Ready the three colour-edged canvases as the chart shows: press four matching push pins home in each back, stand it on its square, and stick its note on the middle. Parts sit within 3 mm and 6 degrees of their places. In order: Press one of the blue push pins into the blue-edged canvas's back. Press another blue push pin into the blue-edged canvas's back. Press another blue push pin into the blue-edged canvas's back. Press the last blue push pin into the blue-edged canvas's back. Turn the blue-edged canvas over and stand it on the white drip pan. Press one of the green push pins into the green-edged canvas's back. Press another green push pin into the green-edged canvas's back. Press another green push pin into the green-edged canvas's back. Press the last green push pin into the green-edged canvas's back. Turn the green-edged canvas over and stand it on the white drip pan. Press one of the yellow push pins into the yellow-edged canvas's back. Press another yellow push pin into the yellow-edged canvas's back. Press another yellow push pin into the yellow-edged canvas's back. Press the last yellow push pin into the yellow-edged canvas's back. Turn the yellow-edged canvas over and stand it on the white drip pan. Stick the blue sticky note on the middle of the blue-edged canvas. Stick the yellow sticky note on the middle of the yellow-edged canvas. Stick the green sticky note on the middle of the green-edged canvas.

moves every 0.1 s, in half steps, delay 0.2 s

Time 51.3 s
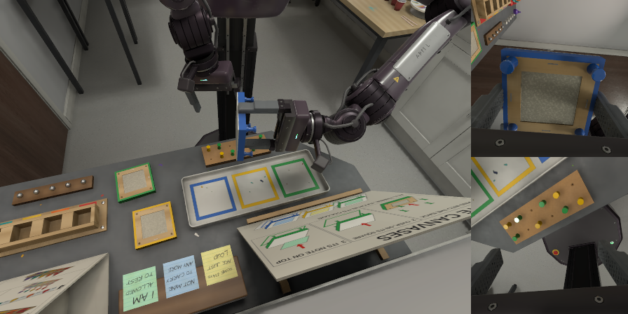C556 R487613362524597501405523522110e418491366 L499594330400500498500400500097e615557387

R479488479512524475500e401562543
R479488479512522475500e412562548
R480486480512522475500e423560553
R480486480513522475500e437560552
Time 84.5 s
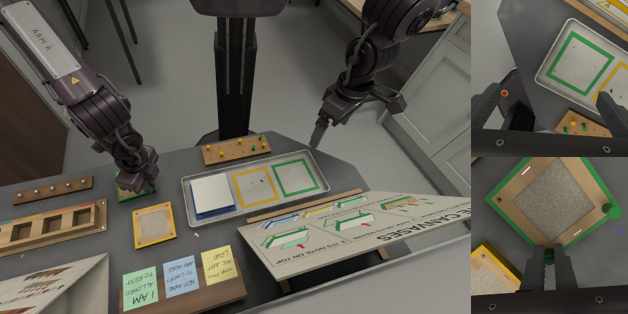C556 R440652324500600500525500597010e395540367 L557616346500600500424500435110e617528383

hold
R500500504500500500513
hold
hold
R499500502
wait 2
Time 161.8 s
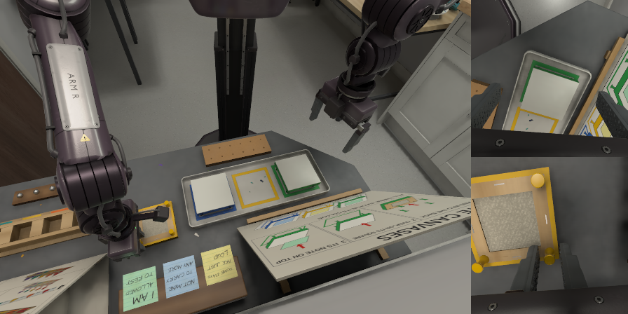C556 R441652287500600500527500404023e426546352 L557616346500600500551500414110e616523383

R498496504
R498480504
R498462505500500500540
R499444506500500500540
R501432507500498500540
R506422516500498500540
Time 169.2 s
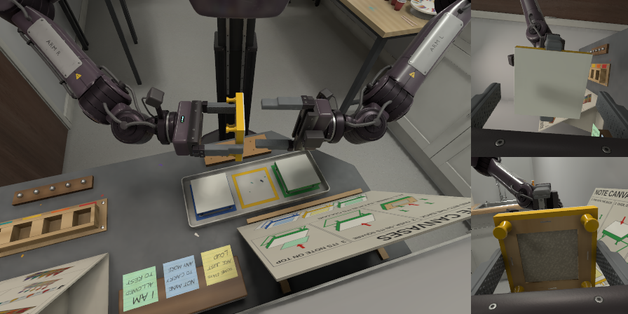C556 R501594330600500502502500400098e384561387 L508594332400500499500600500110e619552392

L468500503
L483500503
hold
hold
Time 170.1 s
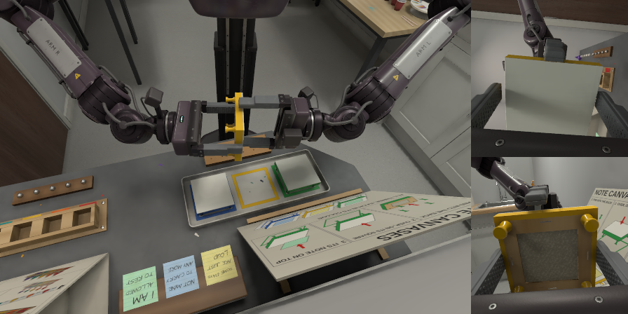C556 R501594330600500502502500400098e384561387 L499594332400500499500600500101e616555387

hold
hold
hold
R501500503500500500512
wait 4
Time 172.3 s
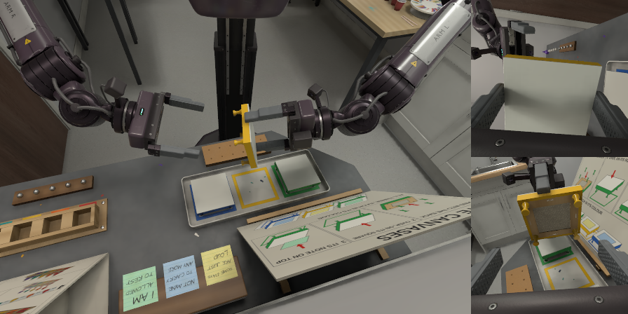C556 R479598332596530501498510401110e375549396 L505602332403526498526596505098e618548388

R466518511508504535500 L504536502508496464500
R466518511508506536500 L506536501506496463500
R468518512508506536500 L506536501505498465500e480478467
R467516514508506535500 L506536501505498465500
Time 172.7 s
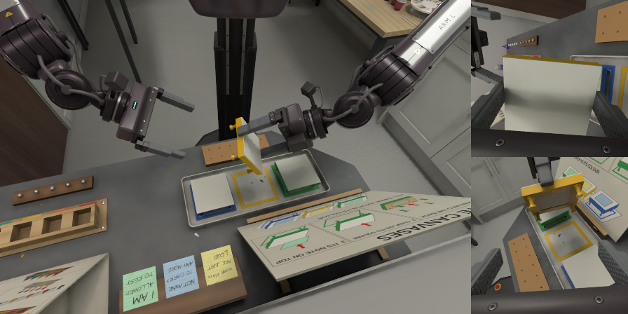C556 R471602334584554501491516402110e373544398 L506611332414551499551585510098e616544384

R466516513508508535500e503484488 L504534500505496465500
R467516514508508536500 L506534501506494463500
R467518514506508536500 L508534501506494463500
R467518516506508536500 L509534500505496465500
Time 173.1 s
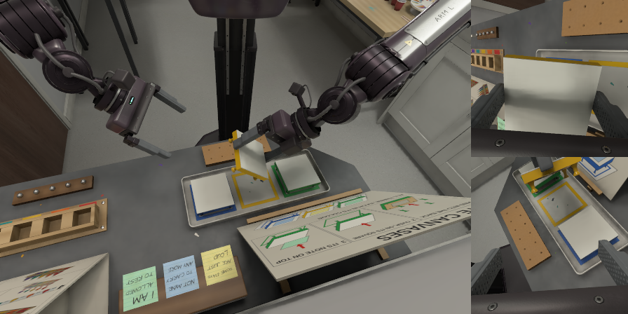C556 R464606337567574501480519404110e373541397 L507619331431573499572568515098e611540377

R465516515506508536500 L509534500503496464500
R466516513504510535500 L508532501503494464500
R467516514504510535500 L508532501503494464500
R467514516502510534500 L509532500502496466500e438488458
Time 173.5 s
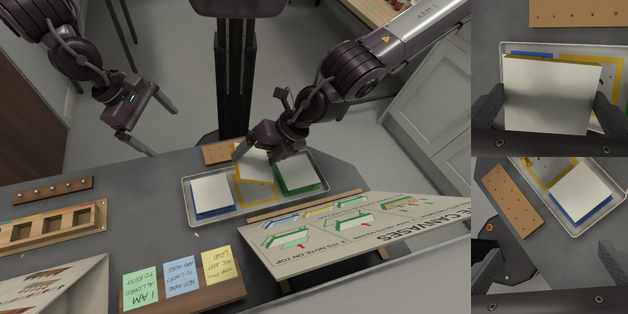C556 R456610339545589501469516406110e374539394 L509627331454589499587545520098e602538368

R465514515502510534500e518488466 L511530501502494466500e436498462
R466514513502510534500e519476463 L511528501501494465500e437530469
R470512513500510533500e525476459 L509528500501494465500e442558478
R474508513500510529500e522480466 L508524501502494472500e449566488
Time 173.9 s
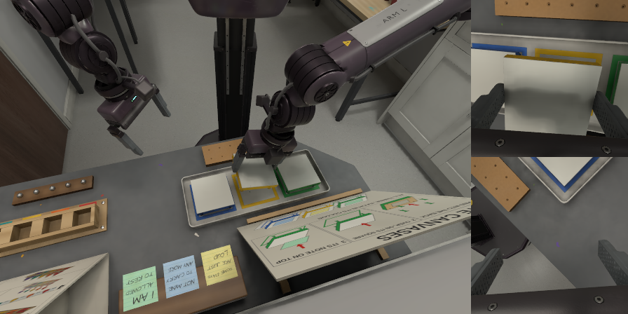C556 R448614342521598500458509410110e377537389 L511634330479598499595520524098e589536359

R480506511499508522500e519486473 L507516503500496480500e460556495
R488502508500504513500e513490482 L505508504501498487500e474536499
hold
R501500503499500502500
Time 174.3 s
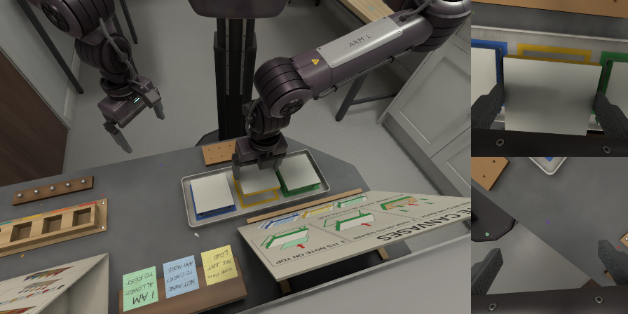C556 R442616344502600500452501413110e380533382 L512639330498600500596502528098e579549357

hold
hold
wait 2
R504498502 L505498502
hold
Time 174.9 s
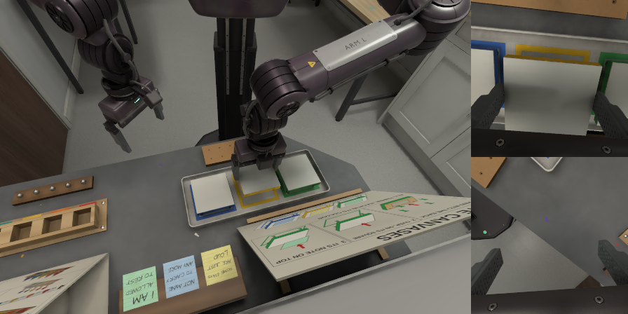C556 R442616344500600500451500413110e381532381 L512639330500600500596500528098e578550357

R503498503
R503498503
hold
L501502503
L502516501
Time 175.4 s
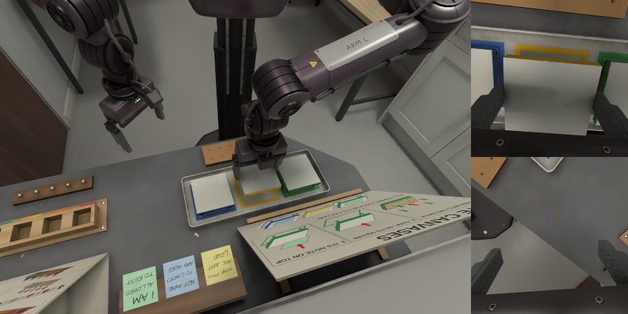C556 R442616344500600500451500413110e381532381 L512639330500600500596500528098e578550357

L503530499
L503536499
L502534501
L501526503
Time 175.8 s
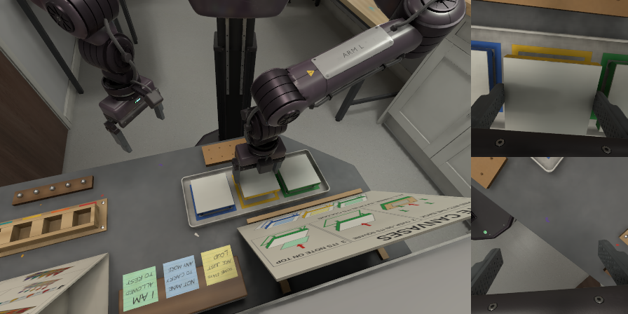C556 R442616344500600500451500413110e381532381 L513644330500600501596500528098e577552357

L501516503
L502508501
hold
hold
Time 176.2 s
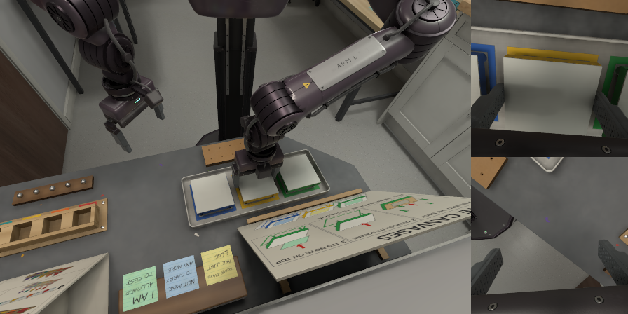C556 R442616344500600500451500413110e381532381 L512649330500600500596500528098e576555357

hold
L502500501
hold
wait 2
L501498503
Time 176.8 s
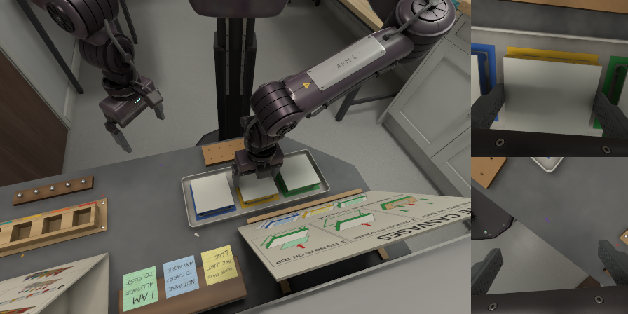C556 R442616344500600500451500413110e381532381 L512649330500600500596500528098e576555357

hold
hold
hold
L502498501500500500512
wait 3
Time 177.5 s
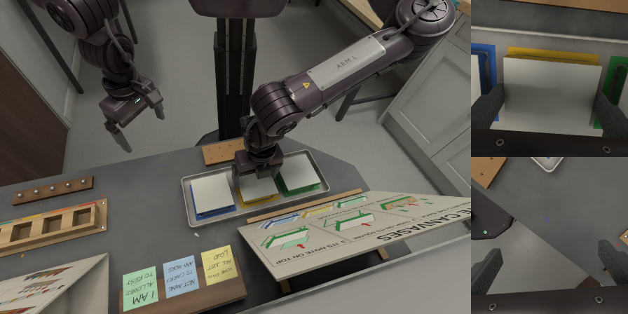C556 R442616344500600500451500413110e381532381 L512649330500600500596500528098e576555357

hold
hold
R503498499500498500460 L503500503
R500502485497490497460e498496499
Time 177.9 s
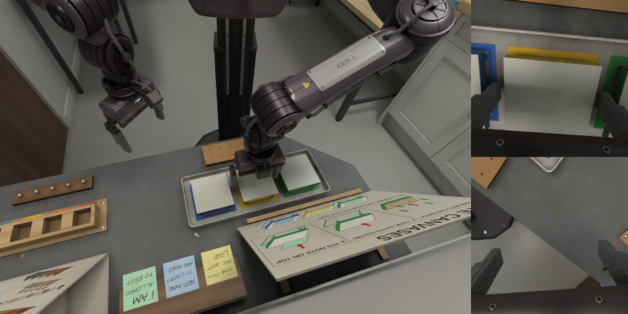C556 R442616344500600500451500413110e381532381 L512649330500600500596500528110e576555357

R500508471493482490460e497488507 L503494503
R499512458491476487500 L502474501
R499512449486472487460 L505454502498502499500
R498512446484470486460 L518440508498510499500e523462497
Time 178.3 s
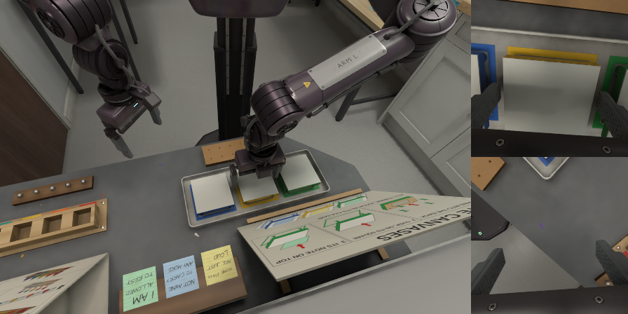C556 R442618339505600497460499408098e381531382 L513648330500600500596500528110e576555357

R498512446484470486460 L535434516500516500500e536438499
R500512447483470488460 L558438522500524500500e553426509
R500512447482470487471 L576446530500530500500e566436524
R500512447481472489500e498516504 L585454535502532501500e574438536
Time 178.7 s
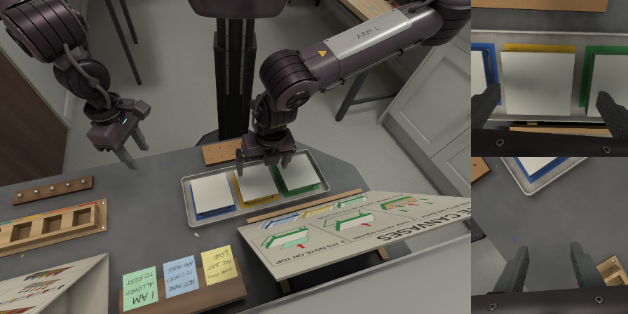C556 R441621327517598489482492402040e379533385 L518634331500600499598500519110e582546357

R500512447481472489500e500518500 L587460535502534501500e573448542
R497514448479472488500e501512494 L587462535501534498500e570452549
R498512446478472490500 L585464535501532498500e563454555
R497512448477472492500 L582466533500530500500e563468564
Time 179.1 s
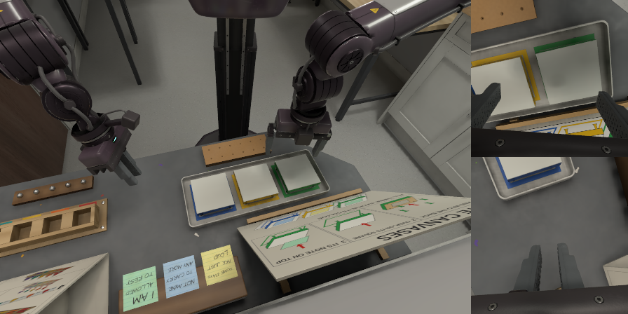C556 R440624314529594480503478402018e378535385 L537625338499600499600501494110e599532365

R498510446476472491500 L576470530500528500500
R498510446476472491500 L559478525501522498500
R498512446475474493500 L538484517501514498500e520488529
R495512447474476495500 L518492508e508486512
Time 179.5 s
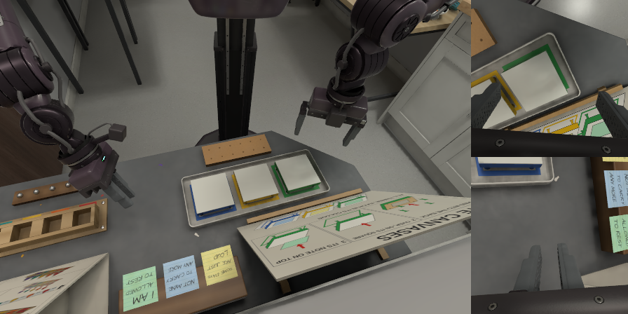C556 R439627302540587472522461410018e379537384 L554618345499600499596500471110e613525379

R495512447474476495500
R496510446474476495500
R497510448474476495500
R499510449471478496500
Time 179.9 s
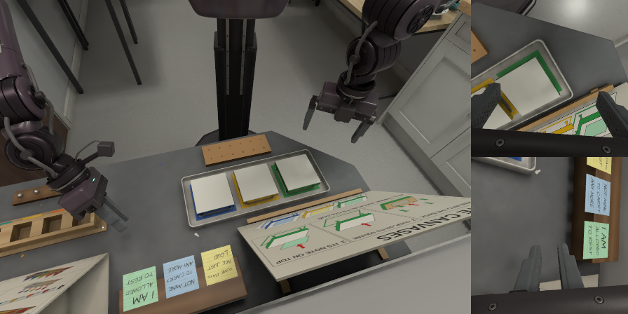C556 R438630290550579465536444426018e382541381 L557616346500600500594500467110e616523383

R496510450471480496500
R496510450471480496500
R497508453473482496500
R499506464479486497500
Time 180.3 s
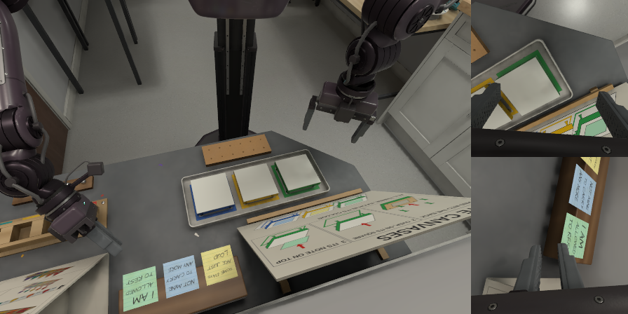C556 R437633277559569458545429446018e387545375 L557616346500600500595500467110e616523383

R499502478485492500500
R499500493491498500500
hold
hold
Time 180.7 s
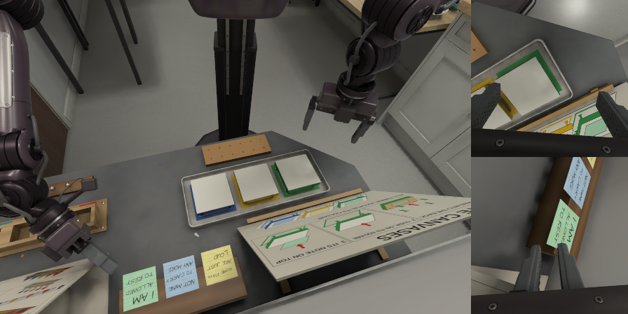C556 R437635270564562455549422461018e393551371 L557616346500600500595500467110e616523383

R501498503500500500500
R507498503
R528498511
R552498517
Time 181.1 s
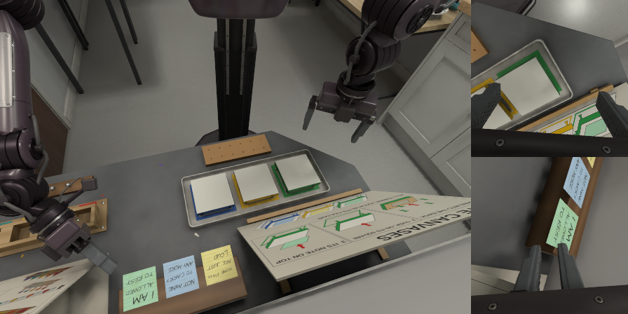C556 R437635270564562454549421462018e392551371 L557616346500600500595500467110e616523383

R571498523
R576498526e508498493
R563496522
R542496515
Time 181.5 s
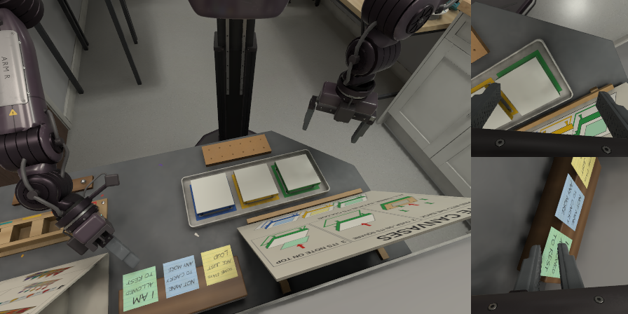C556 R449635274564562454549422462018e392551372 L557616346500600500595500467110e616523383

R521498507
hold
hold
hold
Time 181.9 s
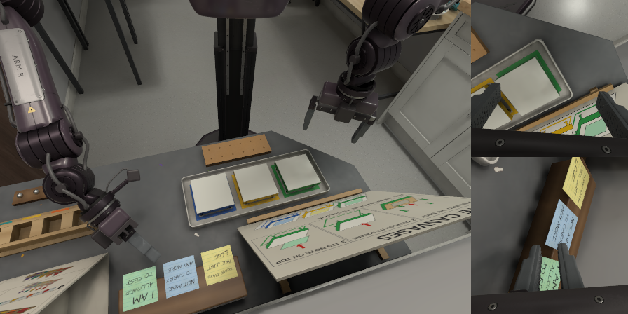C556 R457634276564562454549422462018e393550371 L557616346500600500595500467110e616523383

hold
hold
R498498504
R497498503
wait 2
R502500501
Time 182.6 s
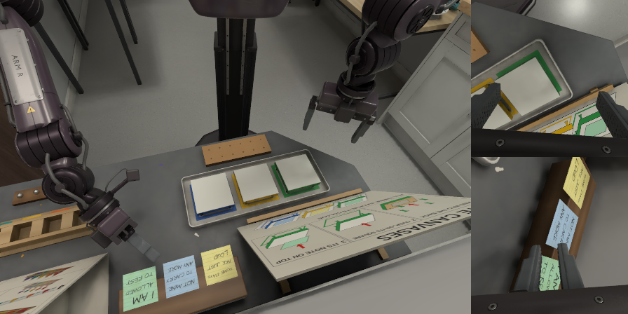C556 R457634276564562454549422462018e392550371 L557616346500600500595500467110e616523383

R514508493
R524518487
R526520486
R521518488
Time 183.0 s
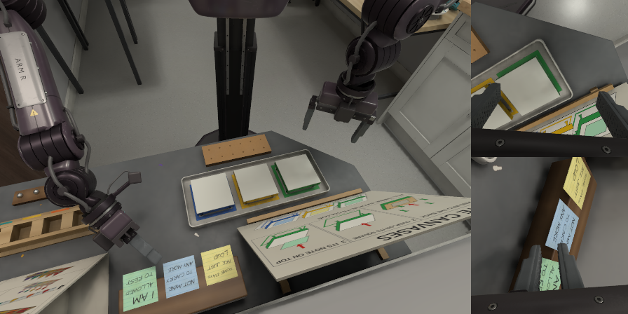C556 R458636274564562454549421462018e394551370 L557616346500600500595500467110e616523383

R518508490
R511500494
R507494499
R507486499
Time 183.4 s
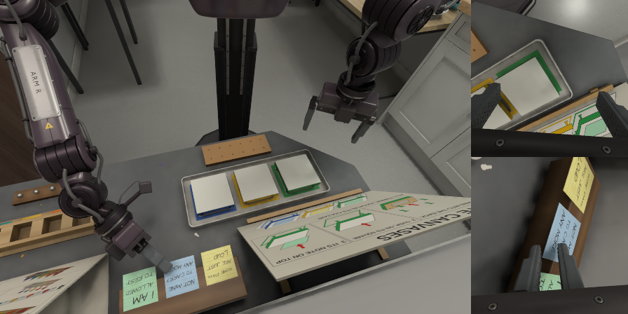C556 R463639271564562455549422462019e399554367 L557616346500600500595500467110e616523383

R507484499
R508484501
hold
hold
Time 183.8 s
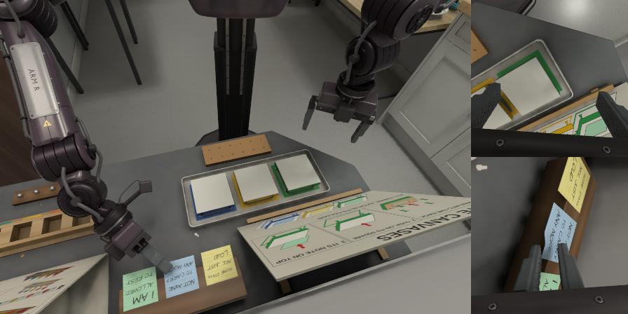C556 R463637271564562454549422462018e399554366 L557616346500600500595500467110e616523383

R499496502
R499496502500500500482
hold
hold
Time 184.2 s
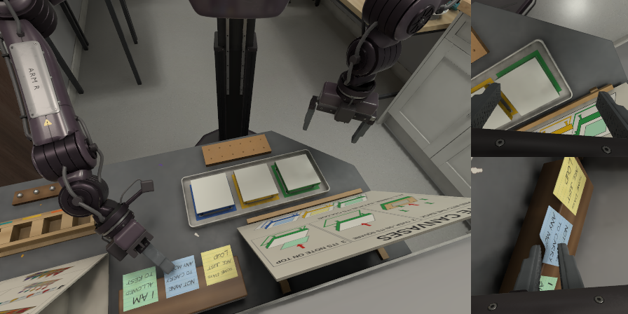C556 R464637271564562454549422462018e399553366 L557616346500600500595500467110e616523383

hold
hold
hold
hold
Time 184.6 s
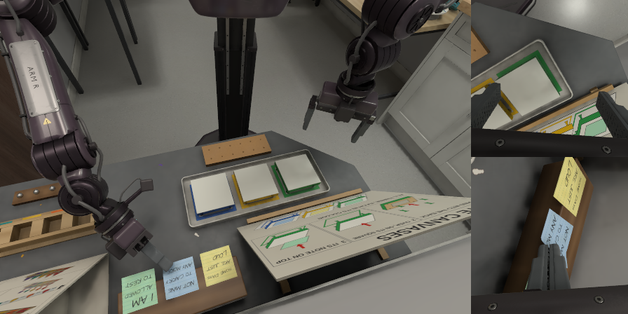C556 R464637271564562454549422461000e399553367 L557616346500600500595500467110e616523383

hold
R502496501496498505500
R502494501492496512500
R504492502486496520500
R504490506483494527500
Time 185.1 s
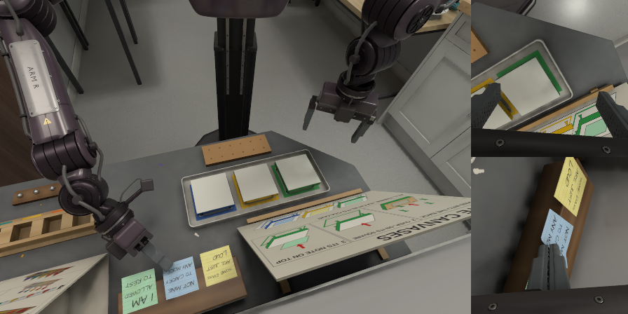C556 R464637271563563454550422462000e399553367 L557616346500600500595500467110e616523383

R503488508482494529500
R504486506482494529500
R506488507480488524500
R505486504475480515500
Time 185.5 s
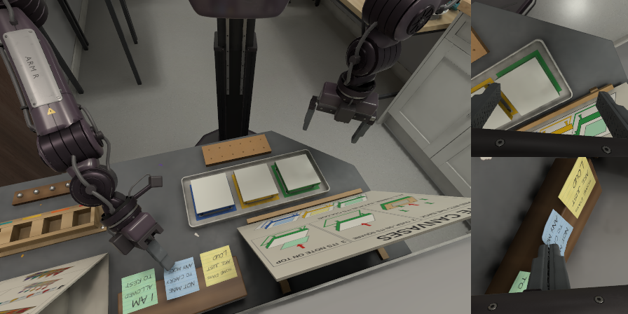C556 R465635272553568449566429473000e398548366 L557616346500600500595500467110e616523383

R503486503474476508500e497494501
R505488504475476506500
R506478505477476503500
R506464507480478500500
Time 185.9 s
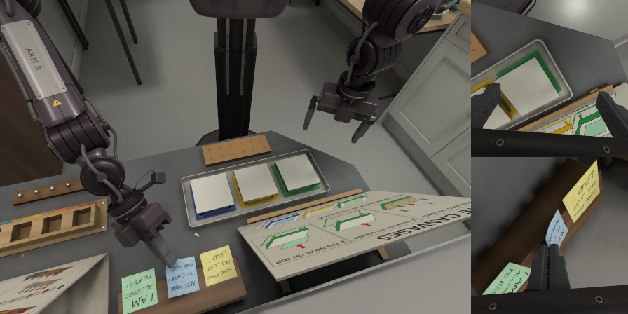C556 R466632272551566444577436495000e397545366 L557616346500600500595500467110e616523383

R506454505485482500500
R509452504487488499500
R506464505493492497500
R503482503
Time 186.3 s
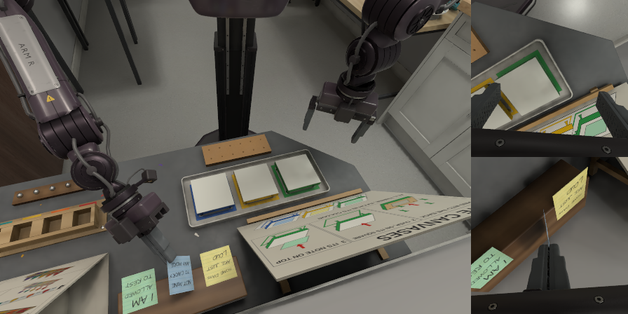C556 R467625273559558444577439517000e394543368 L557616346500600500595500467110e616523383

hold
hold
hold
R494494528 L478504495498510504480
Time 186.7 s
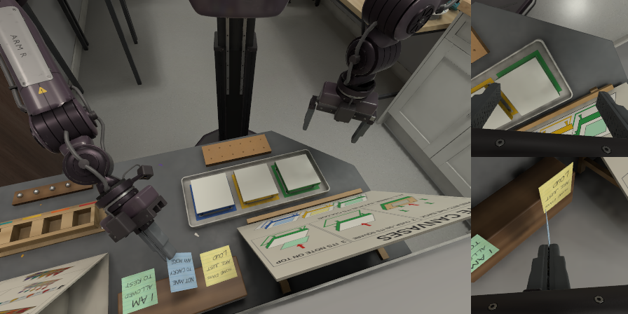C556 R468621273561556444576438521000e393542369 L557616346500600500595500467110e616523383

R490490557 L456510485498520505500
R495498579 L437512478497528507500
R506508593501498498500e470498532 L424514474497534507500
R517518598e476502529 L420518472496534509500
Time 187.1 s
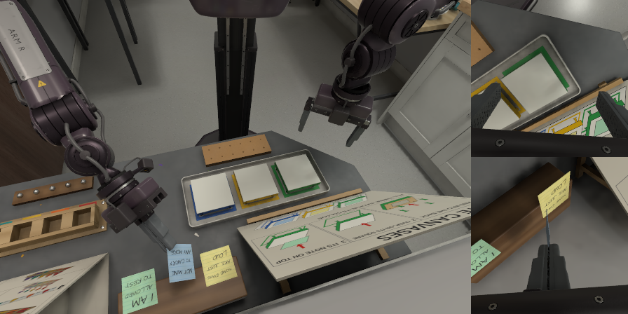C556 R468620279561556444576438521000e389541373 L553618344498600499592502460105e614523380

R524522597499500497500e482510525 L421518471494534508500
R531528596 L424518470494536508500
R534530595501500498500 L422516469491536509500
R532530589 L423518471491534509500
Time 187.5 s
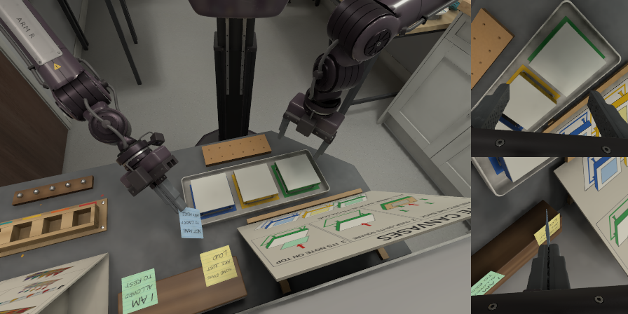C556 R471623300562555444575437522000e382541381 L535622338491600498578505438090e603525369

R531526582501500498500 L423518471491534509500e448510465
R524522564 L423516471490534508500e442510467
R518514543501498498500e500524509 L423516471490534508500e441512471
R510506522 L425516472490534507500
